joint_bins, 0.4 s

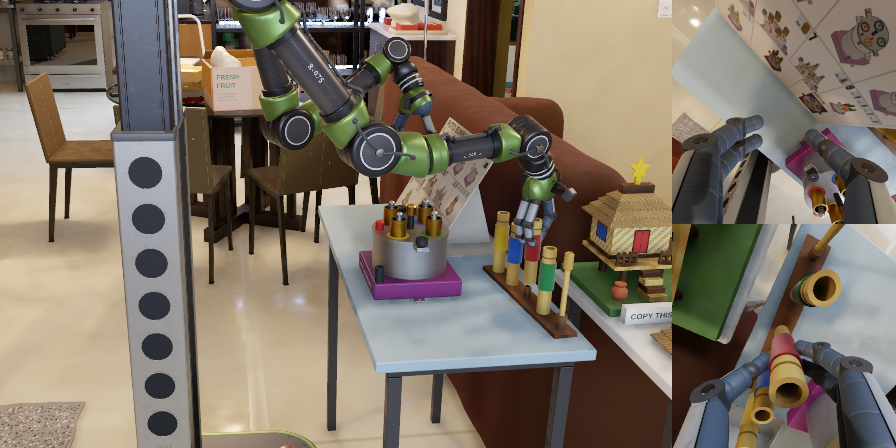R joints -14 30 65 15 -60 155, 682 -48 911, -4 -3 -100, -81 -59 5, 24, tips 0 -21 145, 12 19 146, -12 20 147. L joints 27 8 114 39 -104 123, 490 359 1010, 0 1 -100, 70 -72 -1, 45, tips 0 32 146, 12 -30 147, -12 -31 147. Torso joints 709. Base. Camera 103 -1559 1501, 9 94 -34, 100 -9 1

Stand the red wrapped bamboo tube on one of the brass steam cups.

111 112 188 121 84 147 18 128 128 128 128 128 128 128 128 128 128 128 128 128 128 128 92 128 128 128 128 128 128 128 128 128 128 128 128 128
